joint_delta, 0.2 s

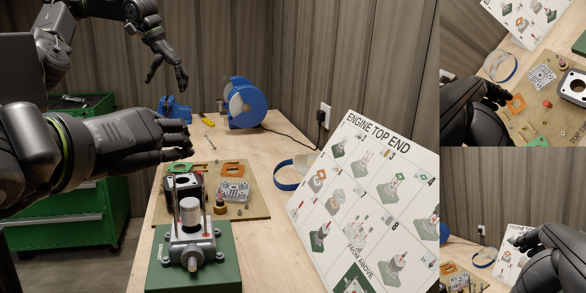R joints 48 67 -40 115 125 -44 1, 462 -144 325, -18 76 -63, 79 49 36, 81, tips 13 -10 103, 18 89 104, 3 90 105, -11 90 102, -24 88 86. L joints 40 126 -29 136 110 -62 29, 312 370 316, -25 -1 -97, -97 -6 25, 81, tips 13 10 103, 18 -89 104, 3 -90 105, -11 -90 102, -24 -88 86. Torso joints 811. Base. Camera 625 -479 462, -18 92 -35, 98 18 -4

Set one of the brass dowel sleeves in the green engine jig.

Ri500500500r500500500 Lt500500500i499500500m500511500r500504501 B500500500
